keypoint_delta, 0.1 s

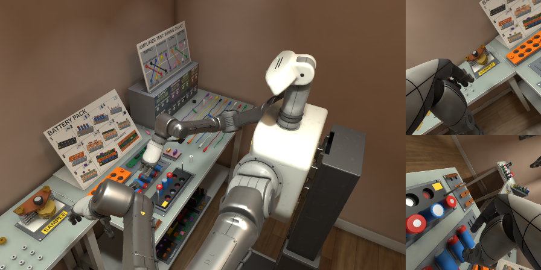R -189 926 895, -34 94 6, -22 -2 -97, 19, tips 15 26 134, 16 75 135, 7 47 80, -11 44 71. L -274 766 521, 0 100 0, 89 0 -46, 104, tips 9 10 133, 25 -112 135, 7 -113 135, -11 -113 131. Base. Camera 1013, 3 62 79, 100 -5 0

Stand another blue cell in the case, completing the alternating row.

R460499500540509494535510495t500499500i500500500m500500500r500500500 L500500500 B500500500
